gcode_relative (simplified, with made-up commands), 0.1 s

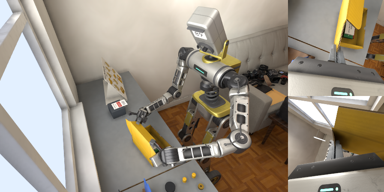R 537 -13 192, 50 77 40, 54 9 -84, 2. L 536 222 156, 8 -58 -81, -99 -15 1, 2. Base. Camera 760 711 1000, -29 -73 -62, -90 42 -8

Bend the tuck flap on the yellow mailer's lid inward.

T1 G91 G1 X-1.1 Y-0.3 Z2.2 A-0.5 B3.2 C0.0 S0.3
T2 G91 G1 X0.0 Y0.0 Z0.0 A0.0 B0.0 C0.0 S0.0
